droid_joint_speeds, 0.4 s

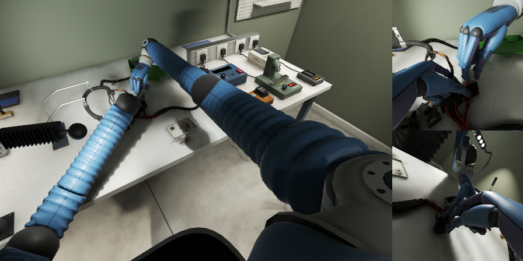R joints 69 15 -39 28 91 -115 -110, 878 -239 64, -16 25 -95, -54 78 30, 4, tips 15 29 144, 22 60 145, -1 34 81, -12 32 71. L joints 45 2 -52 81 -1 -68 94, 846 -210 36, 33 -51 -79, -89 -44 -8, 0, tips 23 -37 145, 14 -66 142, 7 -38 68, -10 -36 58. Torso joints 439. Camera 66 -44 639, 59 -37 -71, -53 -85 0

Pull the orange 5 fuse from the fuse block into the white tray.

[0.15, -0.09, -0.05, -0.36, -0.07, -0.02, -0.21, 0.89, 0.000, -0.021, 0.000, -0.002, 0.021, 0.000, 0.000, 0.000, 0.000, 0.000, 0.000, 0.000, 0.00, 0.00, 0.00, 0.00, 0.00, 0.00, 0.00, 1.00, 0.000, 0.000, 0.000, 0.000, 0.000, 0.000, 0.000, 0.000, 0.000, 0.000, 0.000, 0.000, 0.000]
